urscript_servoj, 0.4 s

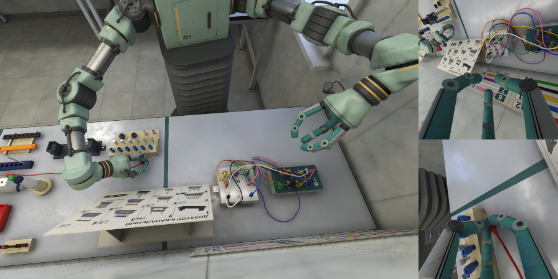R joints 62 50 -66 57 157 -121 111, 484 -339 49, -28 64 -71, 29 -65 -70, 3, tips 0 -5 140, 11 2 143, -11 3 143. L joints 99 21 -67 37 145 -114 -20, 677 137 349, 11 -60 -79, -14 78 -61, 27, tips 0 21 146, 19 -11 147, -19 -11 146. Torso joints 353. Base. Camera 819 -153 777, -44 12 -89, 28 96 0
servoj([1.0789, 0.8756, -1.1455, 0.9901, 2.7474, -2.1131, 1.9459]) # right
rq_move(250) # right
set_thumb([0.000, -0.005, 0.140]) # right
set_index([0.011, 0.002, 0.143]) # right
set_middle([-0.011, 0.003, 0.143]) # right
servoj([1.7241, 0.3582, -1.1623, 0.6434, 2.5266, -1.9969, -0.3465]) # left
rq_move(206) # left
set_thumb([0.000, 0.021, 0.146]) # left
set_index([0.019, -0.011, 0.147]) # left
set_middle([-0.019, -0.011, 0.146]) # left
set_torso([0.353])
set_base([0.000, 0.000, 0.0000])

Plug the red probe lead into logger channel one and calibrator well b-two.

servoj([1.1109, 0.8374, -1.1526, 1.2561, 2.6600, -1.9081, 2.1361]) # right
set_thumb([0.000, 0.001, 0.137]) # right
set_index([-0.014, -0.005, 0.126]) # right
set_middle([0.012, -0.003, 0.128]) # right
set_thumb([0.000, 0.022, 0.146]) # left
set_index([0.019, -0.012, 0.147]) # left
set_base([0.000, 0.000, 0.0002])
